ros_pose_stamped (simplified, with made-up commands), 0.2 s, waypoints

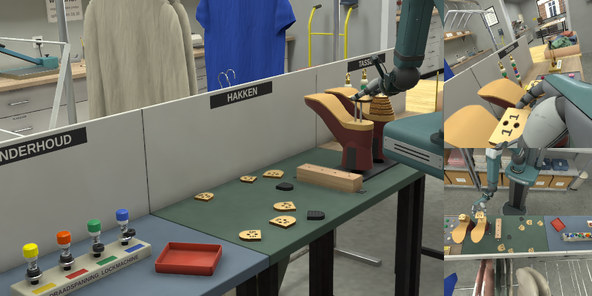R 617 -91 1061, 76 41 -50, 47 -88 0, 40, tips 15 8 124, 15 83 125, 6 44 67. Base. Camera -924 1005 1440, 89 -36 -28, -39 -92 -4
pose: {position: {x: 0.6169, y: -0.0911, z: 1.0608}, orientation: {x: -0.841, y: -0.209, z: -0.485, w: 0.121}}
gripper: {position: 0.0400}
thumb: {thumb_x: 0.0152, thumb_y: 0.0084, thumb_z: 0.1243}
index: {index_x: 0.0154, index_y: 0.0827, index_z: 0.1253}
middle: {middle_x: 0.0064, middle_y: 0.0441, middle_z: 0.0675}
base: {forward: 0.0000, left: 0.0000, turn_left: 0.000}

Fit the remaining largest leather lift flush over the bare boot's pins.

pose: {position: {x: 0.6171, y: -0.0913, z: 1.0599}, orientation: {x: -0.847, y: -0.207, z: -0.473, w: 0.125}}
gripper: {position: 0.0247}
thumb: {thumb_x: 0.0158, thumb_y: 0.0134, thumb_z: 0.1242}
index: {index_x: 0.0150, index_y: 0.0786, index_z: 0.1251}
middle: {middle_x: 0.0064, middle_y: 0.0442, middle_z: 0.0675}
